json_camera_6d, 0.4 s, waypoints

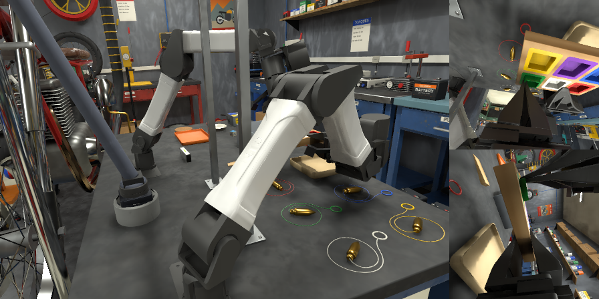R 237 -29 771, -38 -29 88, -6 -94 -34, 22. L 153 -41 747, 22 97 -10, 93 -18 33, 1. Camera 347, -6 -94 -33
{"right": {"position": [0.237, -0.029, 0.771], "rotation": [-0.924, 0.178, -0.337, -0.058, -0.940, -0.337], "gripper": 0.022}, "left": {"position": [0.153, -0.041, 0.747], "rotation": [-0.306, 0.170, 0.937, 0.925, -0.178, 0.335], "gripper": 0.001}}

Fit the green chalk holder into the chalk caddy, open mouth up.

{"right": {"position": [0.237, -0.029, 0.771], "rotation": [-0.924, 0.178, -0.337, -0.058, -0.940, -0.337], "gripper": 0.012}, "left": {"position": [0.153, -0.041, 0.747], "rotation": [-0.303, 0.171, 0.938, 0.926, -0.180, 0.332], "gripper": 0.016}}
